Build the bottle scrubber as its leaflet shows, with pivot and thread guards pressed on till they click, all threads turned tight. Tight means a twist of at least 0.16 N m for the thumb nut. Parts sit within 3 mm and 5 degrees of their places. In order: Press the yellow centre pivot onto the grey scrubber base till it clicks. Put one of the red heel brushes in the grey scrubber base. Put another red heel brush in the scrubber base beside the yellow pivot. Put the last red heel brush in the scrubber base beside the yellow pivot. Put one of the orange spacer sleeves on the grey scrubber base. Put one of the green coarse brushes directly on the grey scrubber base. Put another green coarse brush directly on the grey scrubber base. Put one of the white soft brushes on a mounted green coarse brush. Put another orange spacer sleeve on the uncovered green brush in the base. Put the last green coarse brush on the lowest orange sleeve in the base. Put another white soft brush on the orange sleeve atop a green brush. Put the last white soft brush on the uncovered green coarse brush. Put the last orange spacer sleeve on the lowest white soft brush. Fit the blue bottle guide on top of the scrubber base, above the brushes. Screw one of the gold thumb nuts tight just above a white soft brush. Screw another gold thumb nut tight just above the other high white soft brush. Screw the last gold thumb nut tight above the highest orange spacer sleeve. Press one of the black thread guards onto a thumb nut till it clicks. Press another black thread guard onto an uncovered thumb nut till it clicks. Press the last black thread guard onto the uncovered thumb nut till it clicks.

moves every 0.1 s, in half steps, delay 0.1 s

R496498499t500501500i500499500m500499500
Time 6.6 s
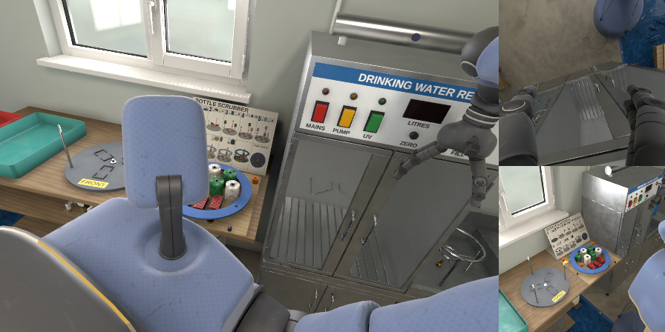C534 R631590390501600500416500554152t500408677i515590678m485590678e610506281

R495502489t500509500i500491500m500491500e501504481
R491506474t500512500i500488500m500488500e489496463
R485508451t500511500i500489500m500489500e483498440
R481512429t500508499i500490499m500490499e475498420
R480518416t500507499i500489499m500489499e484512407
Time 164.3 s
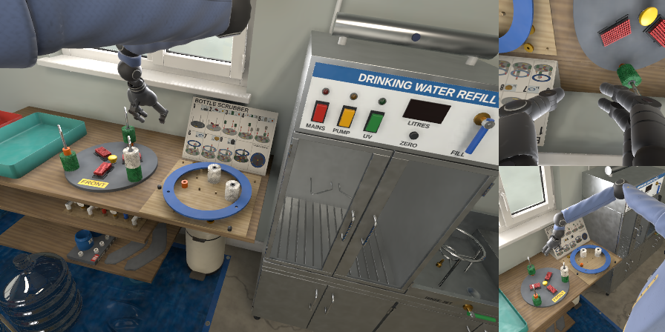C534 R415630520508588547402499519062t500457676i515541678m485541679e491511421

R591530458e571508442
R591530458e566504441
R589528459e563506439
R590530457
R589528459
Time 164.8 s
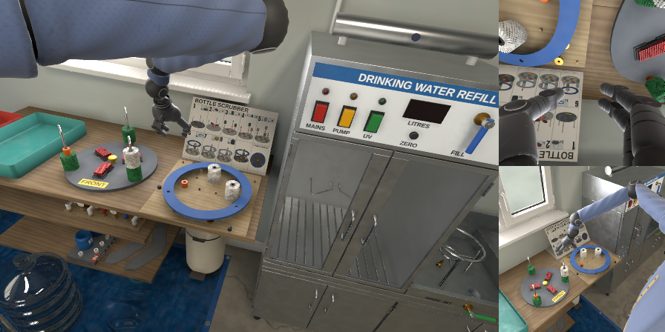C534 R441638508508588546402499519062t500457676i515541678m485541679e510514404

R589528459
R590530460e553510432
R590532457e547504435
R589532459501500498500e543504437
R583532462
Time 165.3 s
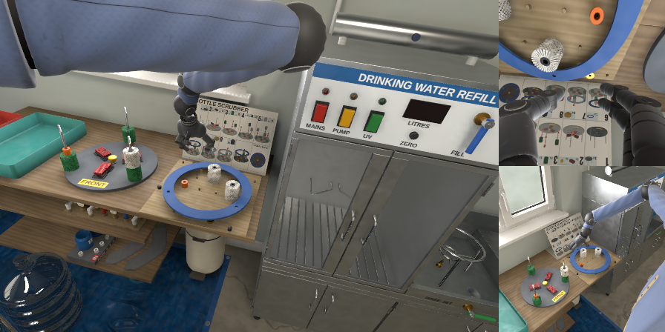C534 R466647497509588546402500519062t500457676i515541678m485541679e524516386

R575536464
R551530474
R526524486
R509512494
hold
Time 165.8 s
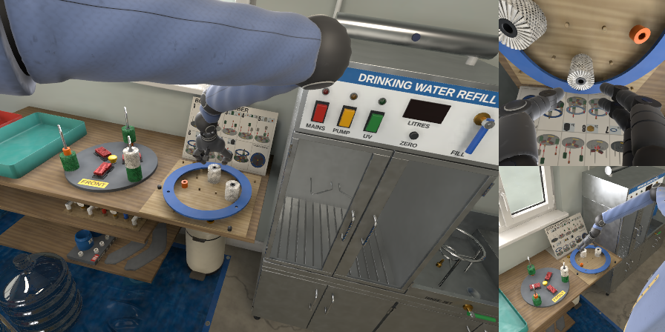C534 R481655491509588547402500519062t500457676i515541678m485541679e529519377

hold
hold
R498514499
R497528501
R498538499e491516513
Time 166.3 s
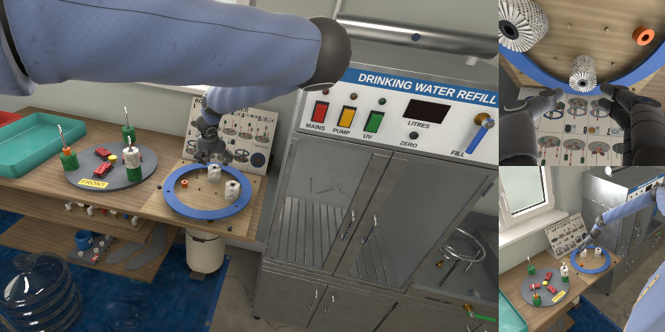C534 R481657491509588547402500519062t500457676i515541678m485541679e528521378

R499542497e490516515
R499534497e492512512
R497524498
R497512498
hold
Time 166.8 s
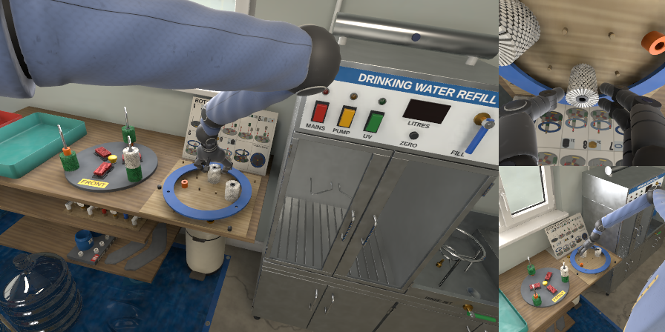C534 R481666491509588547402500519062t500457676i515541678m485541679e526523381

hold
Rt500504500i500495500m500495500
Rt500505500m500494500
Rt500505500i500495499
Rt500505500i500494499m500494499
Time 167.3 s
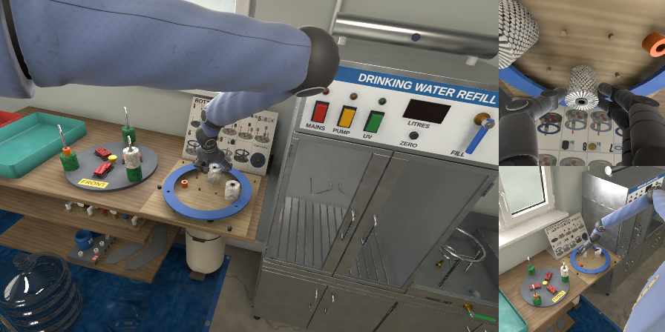C534 R481666491509588547402500519053t500461677i515537678m485537679e526523381

Rt500505500i500495500m500494499
Rt500499500m500499499
Rt500505499i500498500m500496499
Rt500511497i500494498m500492498
Rt500517496i500491498m500489498
Ri500490497
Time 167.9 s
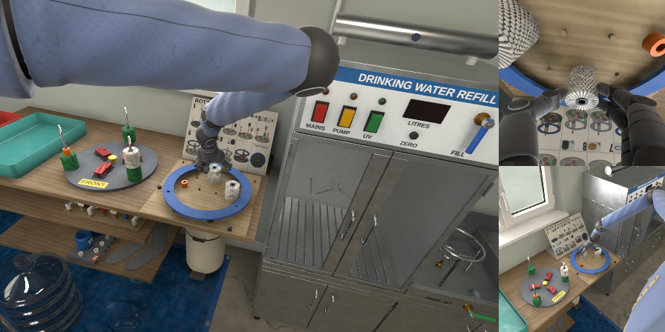C534 R481666491509588547402500519048t500463676i515534678m485534678e526523381

Ri500489497m500487497
hold
hold
R498476499
R494450501
R472432505
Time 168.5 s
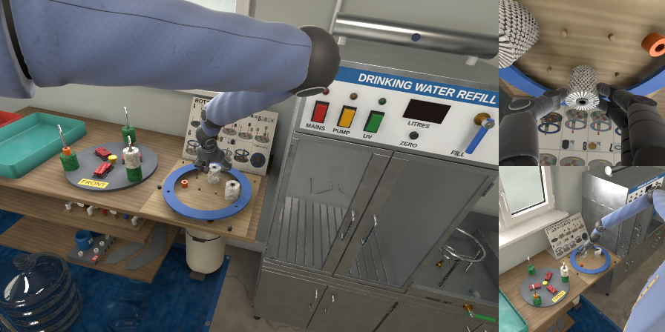C534 R481663491509588547402500519047t500464676i515534678m485534678e527521379

R445426513e494472515
R424436523e476474542
R408452529500502500500e465482559
R400464529e459492564
R399468531e454494568
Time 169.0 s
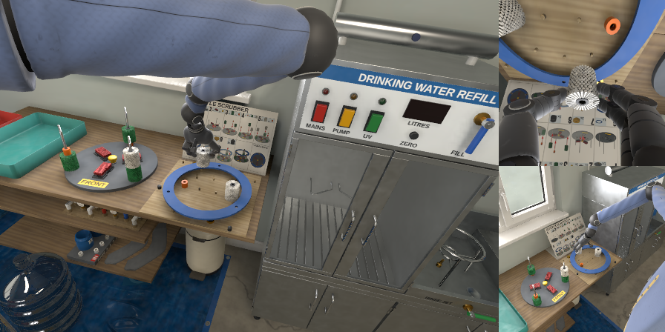C534 R463646497509588547402499519047t500464676i515534678m485534678e521516390

R399474528e447494571
R398474530e443496570
R398474530e438496569
R399476528e434494569
R400474529e433492566
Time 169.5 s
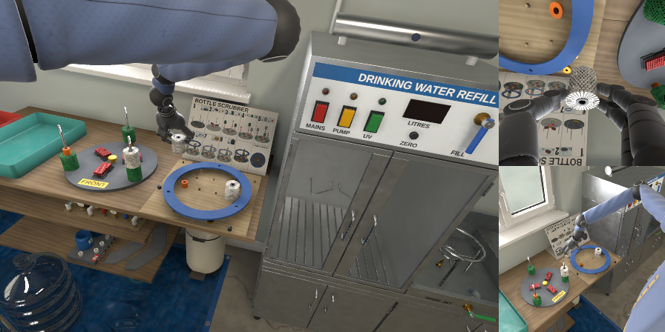C534 R435639505509588547402500519047t500464676i515534678m485534678e505515409

R400472529e427488564
R398474525
R396474521
R397472513501500498500e426490556
R397472503e425486553
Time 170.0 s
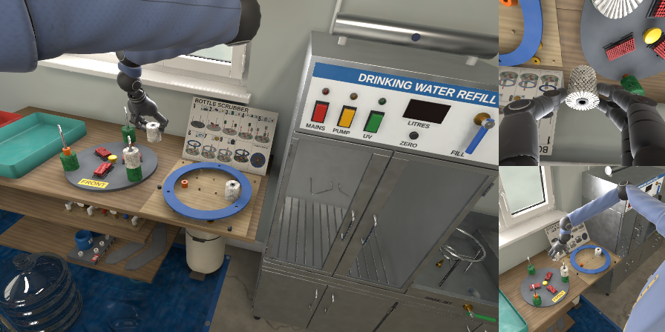C534 R408632513509588547402499519047t500464676i515534678m485534678e485512426

R396470493e427488547
R396468485e426490542
R399470475e427486540
R402470467
R403470461
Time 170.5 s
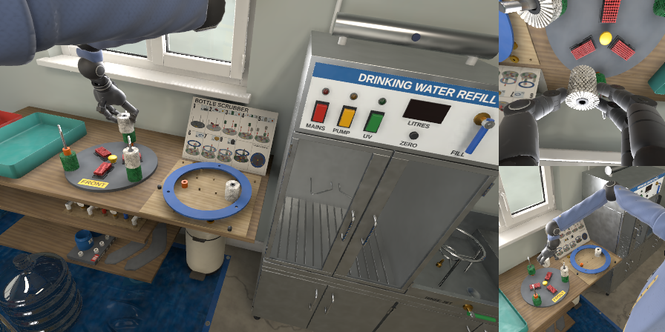C534 R379623509509588547402500519047t500464676i515534678m485534678e465508437

R402472455e422482534
R404470457e408444532
R405470458e395424530
R405470455e395426523
R407470456e391432518
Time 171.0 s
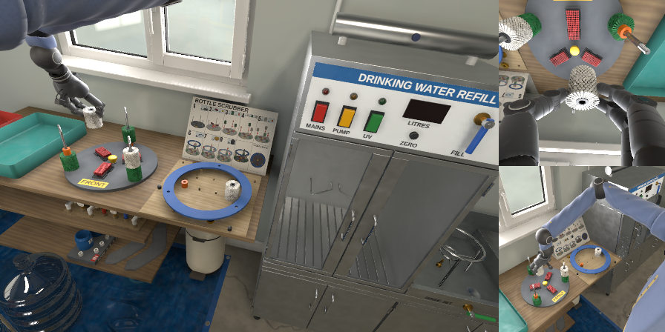C534 R353615498509587548402500519047t500464676i515534678m485534678e439494445

R410474458e393438512
R415480462498500499500e405460508
R437492472
R461500483
R482504490
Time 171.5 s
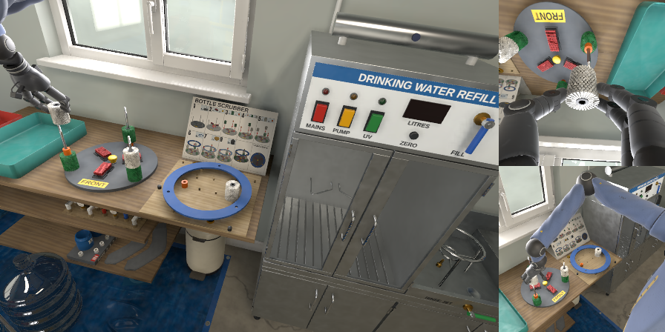C534 R332610489510588547402500519047t500464676i515534678m485534678e417485447

hold
R499500497
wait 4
R499502497
hold
hold
